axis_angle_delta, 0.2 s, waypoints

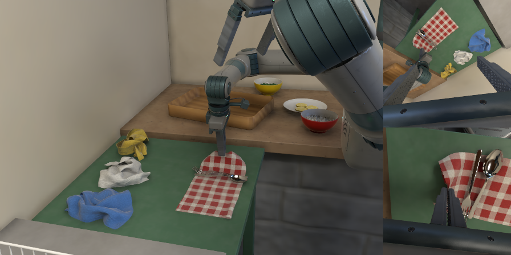R 508 -144 69, 0 -20 -98, 0 98 -20, 3. L 388 175 491, 39 -27 -88, 58 82 0, 128. Base. Camera 241 1066 694, 27 -88 -39, -96 -28 -4

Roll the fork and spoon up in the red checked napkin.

right position: 0.0 2.5 1.1; rotation: -1.00 0.05 0.01 6.7; gripper: 0.1
left position: 0.0 0.0 0.0
base: 0.0 0.0 0.0
